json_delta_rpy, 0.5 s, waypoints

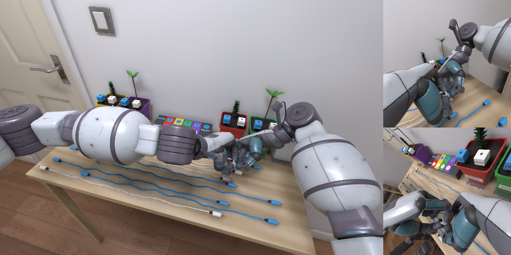R 704 -353 109, -80 42 -43, 60 50 -63, 0, tips 23 43 133, 27 70 136, 9 56 79. L 711 -347 115, 4 -47 -88, -97 21 -15, 0, tips 24 -44 133, 27 -71 135, 8 -55 83. Base. Camera 325 -297 578, 74 17 -65, 25 -97 2

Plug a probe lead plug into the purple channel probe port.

{"right": {"position": {"x": 0.4, "y": -3.9, "z": -4.8}, "rotation": {"roll": -0.2, "pitch": 0.0, "yaw": 0.1}, "grip": 0.02, "thumb": {"thumb_x": 0.0, "thumb_y": -2.3, "thumb_z": 0.7}, "index": {"index_x": -0.1, "index_y": 2.9, "index_z": 0.2}, "middle": {"middle_x": 0.0, "middle_y": 0.0, "middle_z": -0.1}}, "left": {"position": {"x": -1.3, "y": -1.7, "z": -0.7}, "rotation": {"roll": 0.1, "pitch": -0.1, "yaw": -0.1}, "thumb": {"thumb_x": 3.5, "thumb_y": -21.3, "thumb_z": -11.7}, "index": {"index_x": 5.0, "index_y": 21.9, "index_z": -13.3}, "middle": {"middle_x": 0.5, "middle_y": -1.1, "middle_z": -4.3}}}
